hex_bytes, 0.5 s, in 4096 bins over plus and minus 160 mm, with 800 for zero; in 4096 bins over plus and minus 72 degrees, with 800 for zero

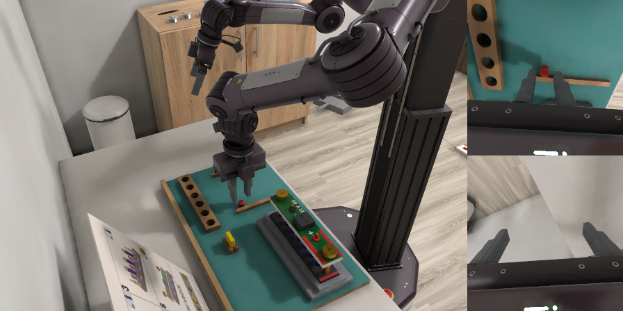R -136 564 1094, -37 93 -4, 11 0 -99, 110. L -7 663 706, 0 100 0, 90 0 43, 26. Base. Camera 717, -2 61 79, 100 3 0

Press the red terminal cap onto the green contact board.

8008008008008008000008037F992F800800800C33800800800
